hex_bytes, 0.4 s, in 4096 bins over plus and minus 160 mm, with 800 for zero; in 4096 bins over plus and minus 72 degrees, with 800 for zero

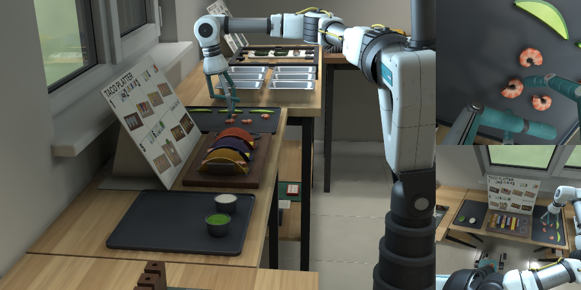R 3 576 1788, 17 98 -3, 97 -17 -18, 64, tips 0 53 154, 27 15 200, -27 16 200. Camera 614, -2 36 93, 100 4 0

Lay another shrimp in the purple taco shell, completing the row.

7F37D48D680B7FC7F1A29800800800800800800800800800
